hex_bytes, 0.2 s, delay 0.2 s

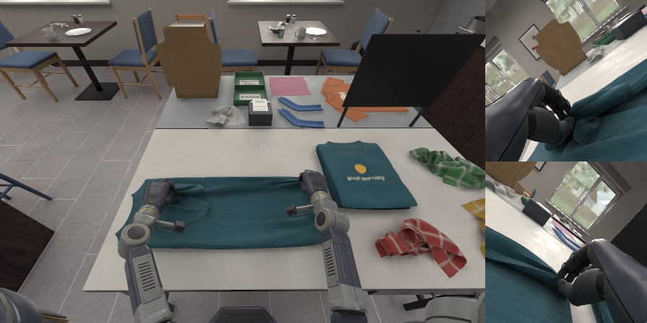R 230 631 459, 0 82 57, 0 -57 82, 0, tips 16 42 122, 21 57 125, 4 56 124, -12 51 121, -27 53 109. L -258 617 403, 0 82 57, 0 57 -82, 1, tips 16 -44 122, 21 -60 125, 4 -60 124, -12 -55 122, -28 -57 109. Base. Head 0 48. Camera 1469, 0 74 67, 100 0 0

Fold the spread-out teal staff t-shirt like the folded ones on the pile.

7FD8057EF858801800FFF7FD7E580F80581380A8008008008008008008008008008057F77F67BB801800FFF7FB8188078037F2807800800800800800800800800800800800800800800
